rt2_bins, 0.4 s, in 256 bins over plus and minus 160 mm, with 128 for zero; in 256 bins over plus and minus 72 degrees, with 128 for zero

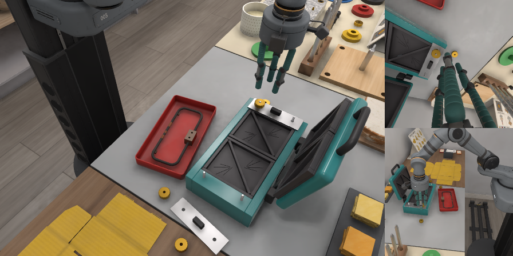R 591 110 118, 0 0 -100, -95 32 0, 36. Base. Camera 748 -508 647, -35 54 -77, 84 55 1

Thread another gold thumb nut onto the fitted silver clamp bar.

0 127 152 119 128 128 197 183 128 128 128
